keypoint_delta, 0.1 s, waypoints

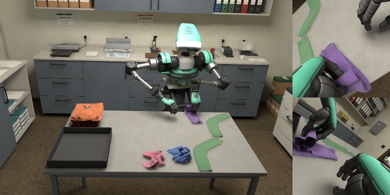R 246 957 1718, 33 93 -18, 82 -38 -43, 21, tips 15 29 124, 21 65 125, 4 65 125, -13 65 122, -28 68 110. L 402 956 1798, -2 96 30, -1 -30 96, 8, tips 14 -37 124, 21 -60 125, 4 -60 125, -13 -56 122, -27 -56 110. Base. Camera 1012, 1 44 90, 100 -3 0

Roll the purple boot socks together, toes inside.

R500500500496502502504498498t500501500i500501499m500501501r500500500l500501500 L502513473491482532493484549t504471487i499514494m500508497r500501499l500500500 B501500500
